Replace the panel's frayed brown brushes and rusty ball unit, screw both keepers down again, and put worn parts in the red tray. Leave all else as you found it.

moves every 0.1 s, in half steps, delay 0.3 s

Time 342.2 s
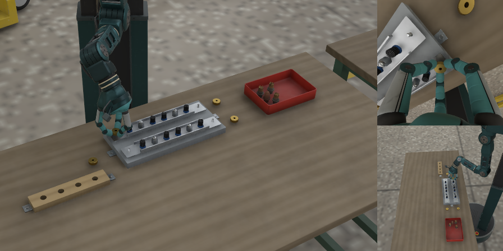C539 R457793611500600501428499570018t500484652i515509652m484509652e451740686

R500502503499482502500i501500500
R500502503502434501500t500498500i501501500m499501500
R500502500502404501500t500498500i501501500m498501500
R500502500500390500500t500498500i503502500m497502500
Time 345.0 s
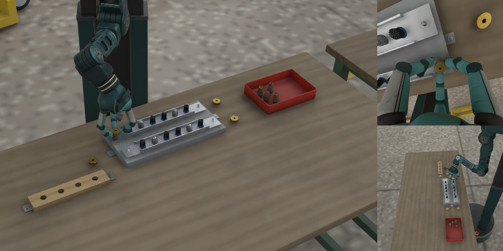C539 R457793611500600500402500519027t500477652i518511652m481511652e451740681

R500500500502504501500t500501500i499500500m502499499
R500500500502540501500t500505498i493496497m508495496
R500502500502582501500t500510495i487492493m514492492
R500502500499608502500t500511495i486492492m515491492
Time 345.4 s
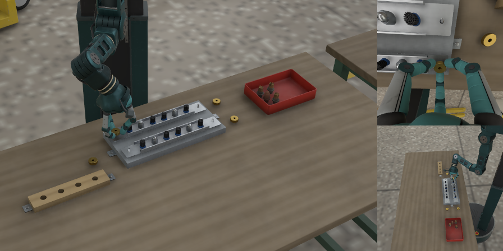C539 R457793611501600500400501494022t500481652i516510652m483510653e450741675

R502500501499614502500t500511495i486492492m515491492
R502500501497610500500i486492492m516491491
R500500500499604502500t500511494
R501498498500580500500t500506497i493496496m508496496
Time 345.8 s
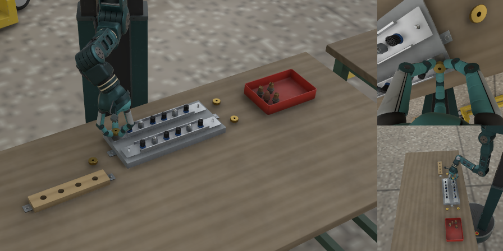C539 R457793611500600501414499551019t500482652i515509651m485509652e451740683

R501500498498542499500t500501500i500500501m500500501
R501500498498492499500t500499500i501500500m499500500
R500500500499442502500t500498500i501501500m499501500
R500500500500408500500t500498500i501501499m498501499
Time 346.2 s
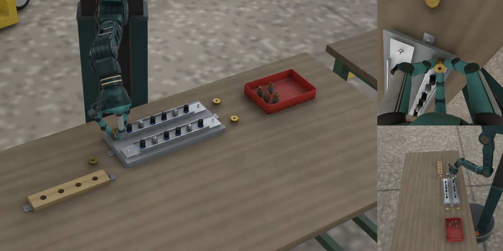C539 R457793611500600501462499592019t500482652i515509652m484509652e450739692

R501500498500392500500t500497500i502501500
R501500498500386500500i502501500m498501500
R500500497500384500500t500499500i502501500m498501500
R498500499501398498500t500504501i498499501m502499501
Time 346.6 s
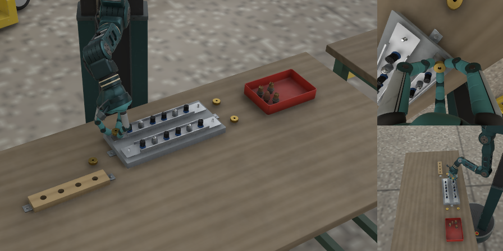C539 R457793611500600500426500567024t500479652i517510652m483510652e451739690

R498500499501442498500t500504500i497498500m503498500
R500500500t500505500m504498500
R500500500502498501500t500501500i496497500m501500500
R500500500500512500500t500504498i496498498m505497498
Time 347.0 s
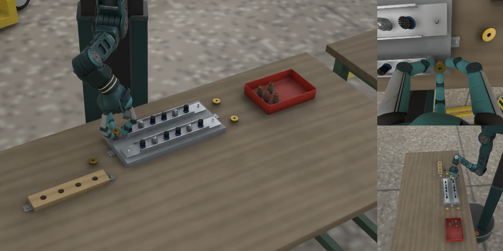C539 R457793611500600500400500498025t500479653i518510652m482511652e450741677

R500500500500554500500t500508496i492495495m509495495
R499500502500596500500t500510496i490494494m512493494
R499500502500614500500t500509496m512493494
R500498503500614500500t500511495i489494494m513492493
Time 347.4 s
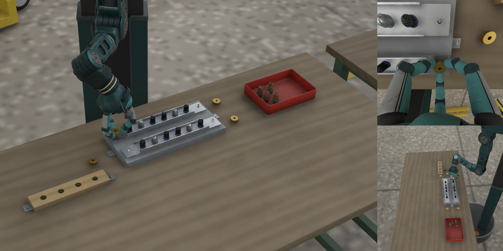C539 R457793611500600500400500502021t500481653i515509652m483510653e450741675

R500498503499608502500t500512495i487493493m515491492
R499500502499598502500t500510495i488493494m513493493
R500498500497562500500t500504499i496497498m505497498
R502498501499520502500t500499500i501500500m499500500
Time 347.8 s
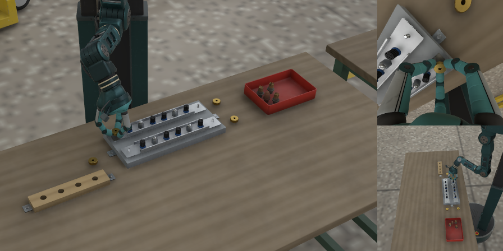C539 R457793611500600501432499573019t500482652i515509651m484509652e452740687

R502500501500468500500t500498500i501501500m499501500
R500500500500426500500t500498500i501501500m498501500
R500500500500400500500t500498500i502501500m498501500
R500500497500390500500t500498500m498501500
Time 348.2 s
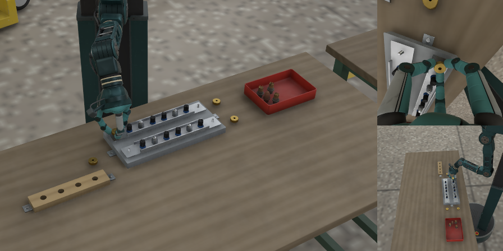C539 R457793611500600500460500592022t500480653i516509652m483510652e450738693

R500500497500386500500i502501500
R498500499501384498500t500501500m500500501
R498498499501414498500t500505500i497498500m504498500
R498498499501458498500
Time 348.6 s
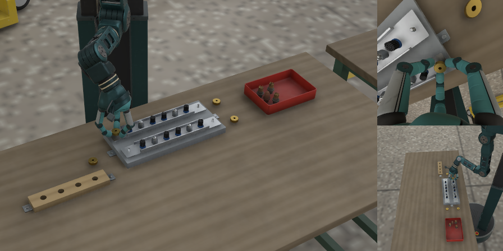C539 R457793611500600500409500542027t500478653i518510652m481511652e452740685

R502500501500488500500t500505500m505497500
Rt500500499i496498501m501500500
Rt500504498i496497498m506497497
Rt500509496i489494494m512493493
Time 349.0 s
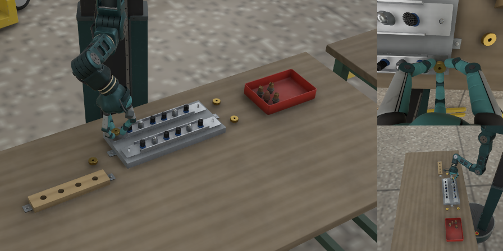C539 R457793611500600500400500493022t500481653i517510652m483510653e450741675

Rt500513494i485491490m516491491
R500500500502530501500t500510496i489494494m511493494
R500500500502574501500
R500500500500604500500m512493494
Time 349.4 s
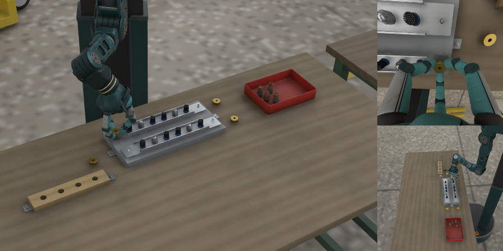C539 R457793611500600500400500493020t500482652i516509652m484509652e450741675

R500500500497614500500t500510495i488493493m513492493
R500500500499612502500t500512495i487492493m514492492
R500500500500606500500t500513494i485491492m516491491
R500500500498586499500t500508496i491495495m510494495
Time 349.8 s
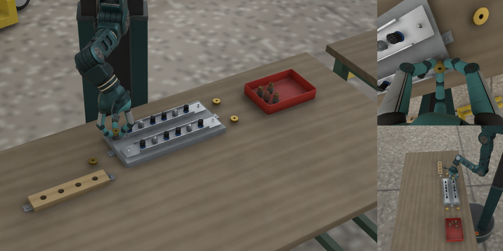C539 R457793611500600501411500546019t500482652i515509652m484509652e451740682

R501500498497548500500t500501499i499499499m502499499
R501500498499502502500t500499500i501500500m499500500
R500500500500452500500t500498500i501501500m499501500
R500500500500416500500t500498500i501501500m498501500
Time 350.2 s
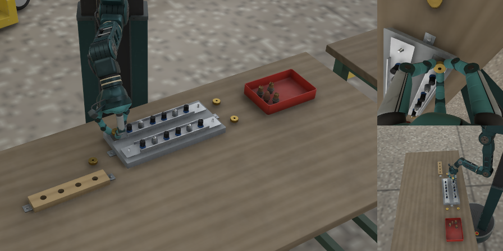C539 R457793611500600500460500592019t500482652i515509652m484509652e450739692

R501500498500396500500t500498500i502501500m498501500
R501500498501386498500t500497500i503501500m497502500
R498500499501384498500t500498500
R498500499501392498500t500503500i498499500m503498500
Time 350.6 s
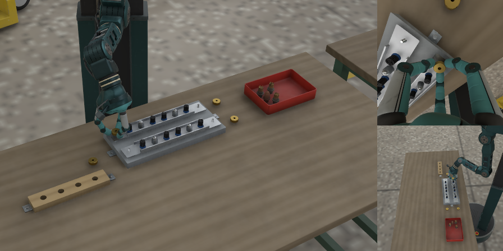C539 R457793611500600500428500570024t500479652i517510652m482510652e451739690

R500500500501432498500t500505500i497498500
R501500498500474500500t500505500
Rt500500499i496498500m505497500
R500500500500506500500t500501499i499500500m502499499
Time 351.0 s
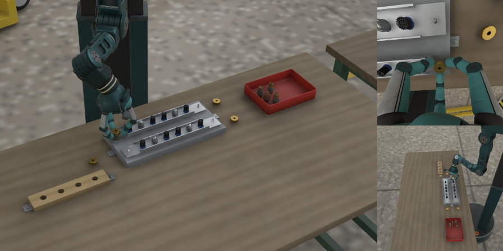C539 R457793611500600500400500506028t500478652i519511652m481511652e450741677

R500500500500546500500t500506497i494497497m508495496
R500500500502590501500t500512495i488493493m513492492
R500500500500612500500t500510496i490494494m512493493
R500500500500614500500t500510496i490494494m512493493
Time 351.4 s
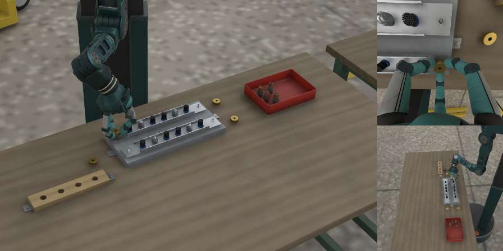C539 R457793611500600500400500499022t500480652i516509653m483510653e450741675

R499498502499608502500t500511496i488493494m514492493
R499498502499602502500
R500498500497572500500t500505498i495497497m506496497
R500498500497532500500t500500499i501500500m499500500
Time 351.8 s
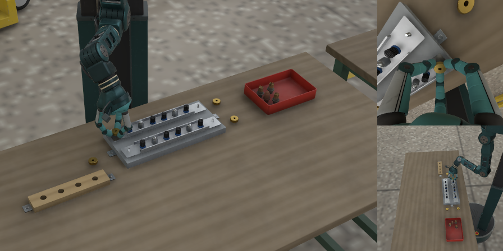C539 R457793611500600501429499570019t500482652i515509651m484509652e452740687

R502500501500480500500t500498500
R500500500500434500500t500498500i501501500m499501500
R500500500500404500500t500498500i502501500m498501500
R501500498500392500500t500498500
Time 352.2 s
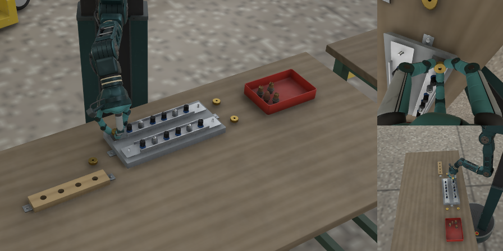C539 R457793611500600500462500592022t500481652i516509652m483510653e450738693

R500500497500386500500
R498500499501384498500
R500500500501404498500t500505500i497498500m505497500
R500500500501448498500t500505500m505497500
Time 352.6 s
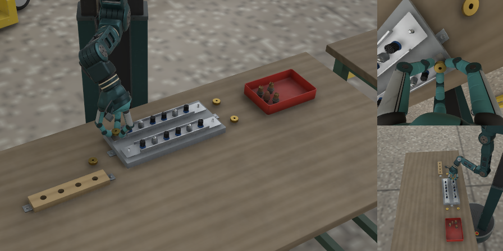C539 R457793611500600500412500547026t500478652i518510652m481511653e452740686

R500500500t500505500
Rt500501499m503498498
R500500500502522501500t500506497i492496496m509495495
R500500500500566503500t500511494i486492492m515491491
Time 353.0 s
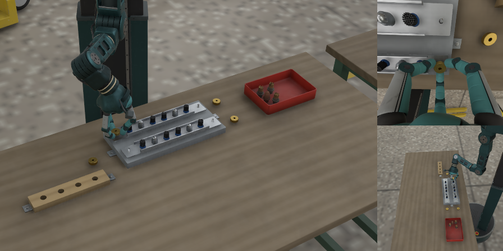C539 R457793611501600500400501494022t500481653i517510652m483510653e450741675

R500500500499600502500t500513494i484491491m517490490
R500498500500614500500
R500498500498612499500i486492492
R500498500499606502500
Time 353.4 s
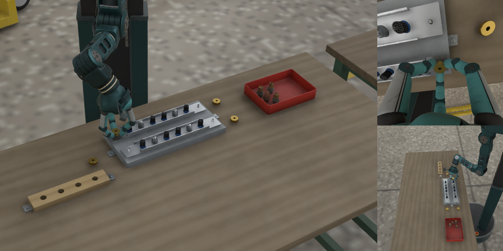C539 R457793611499600501403499525019t500482652i515509651m484509652e451741678

R500498500499592502500t500509496i490494495m512493494
R501498498497556500500t500503499i497498499m503498499
R501498498498510499500t500499500i501500500m499500500
R500500500500458500500t500498500i501501500m499501500
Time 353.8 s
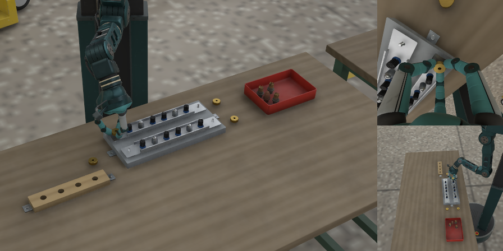C539 R457793611500600501449499586018t500482652i515509651m485509652e451739690

R500500500500420500500i501501499m499501499
R501500498500398500500t500498499i502501499m498501499
R501500498500388500500t500498500
R500500500500384500500t500498500
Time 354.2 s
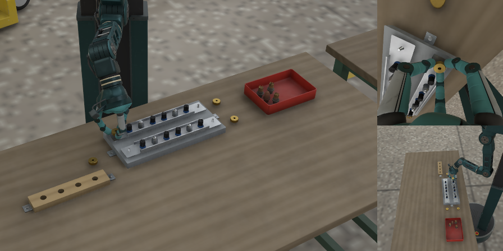C539 R457793611500600500445500584023t500480652i517510652m483510653e450739692

R498500499501388498500t500500501i501501502m500500501
R498500499501422498500t500504501i498499502m503498501
Ri498499501
Rt500505500i495497500m505497500
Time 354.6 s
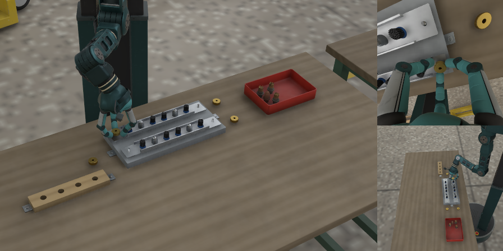C539 R457793611499600499402499519027t500478652i518510651m481511652e451740681

Rt500503498i497498498m503498498
R500500500500536500500t500507497i492495496m509495495
R500500500502582501500t500512494i486492492m515491491
R500500500500610500500t500509496i490494495m512493494
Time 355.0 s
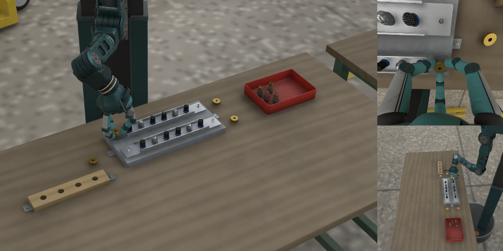C539 R457793611500600500400500495022t500481653i516509653m483510653e450741675

R499500502500614500500t500510496i490494495m512493494
R499498502499610502500t500510495i488493493m514492492
R502500501499604502500t500512494i487492492m516491491
R500498500497580500500t500506497i493496496m508495496
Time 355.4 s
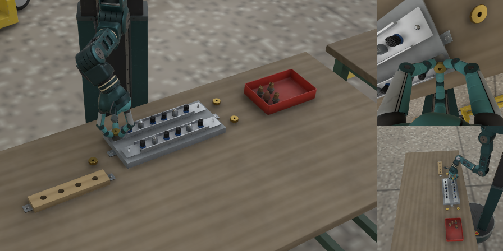C539 R457793611500600501414500551019t500482652i515508652m484509652e451740683

R500498500498542499500t500499500i500500501m500500501
R500500500500490500500i501500500m499501500
R500500500499442502500t500498500i501501500m499501500
R500500500499410502500t500498500i502501499m498501499
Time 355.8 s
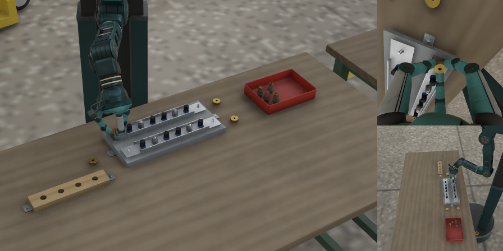C539 R457793611500600500462500592020t500482652i515509652m484509652e450739693

R500500500500392500500t500497500i502501500m498501500
R501500498501386498500i503502500m498501500
R500500497501384498500m498501500
R498500499501398498500t500504500i498499500m504498500
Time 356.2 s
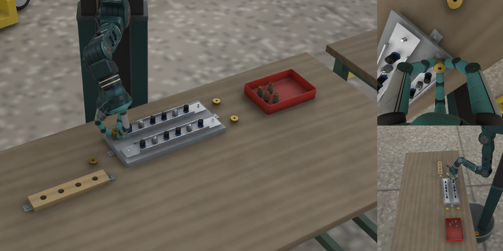C539 R457793611500600500433500574024t500479652i517510652m482510653e451739690

R500498500501440498500t500505500
R500500500500478500500t500505500
Rt500505500i496498500m501500500
R500500500t500499500
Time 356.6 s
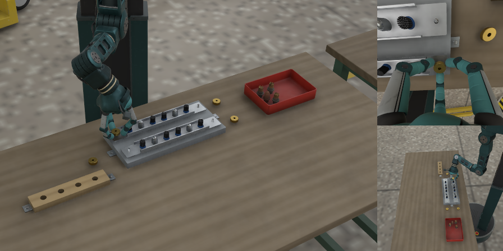C539 R457793611500600500400500504028t500478652i519511652m481511652e450741677

R500500500t500502499i498499499m504498498
Rt500507496i493496496m510494495
R500500500502514501500t500511495i489494494m513492493
R500500500502556501500
